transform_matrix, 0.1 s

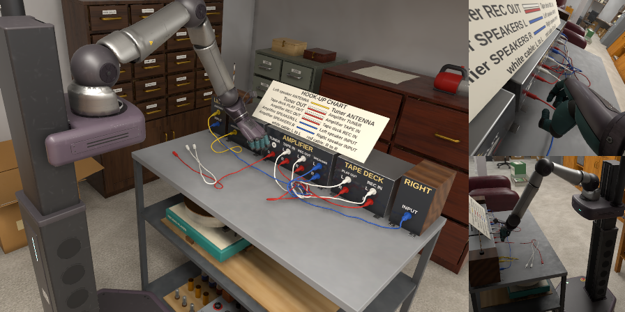R 644 -64 63, 29 0 -96, -1 -100 0, 8, tips 17 31 106, 18 63 108, 7 44 74, -10 40 66, -22 39 60. Base. Camera -348 -902 697, 64 62 -46, 72 -69 6
matrix: 0.957 -0.006 0.289 0.644 -0.005 -1.000 -0.003 -0.064 0.289 0.002 -0.957 0.063; gripper: 0.008; thumb: 0.017 0.031 0.106; index: 0.018 0.063 0.108; middle: 0.007 0.044 0.074; ring: -0.010 0.040 0.066; little: -0.022 0.039 0.060
base: 0.000 0.000 0.000

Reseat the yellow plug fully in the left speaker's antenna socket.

matrix: 0.958 -0.005 0.286 0.637 -0.005 -1.000 -0.003 0.009 0.286 0.002 -0.958 0.090; ring: -0.010 0.040 0.065; little: -0.021 0.039 0.059
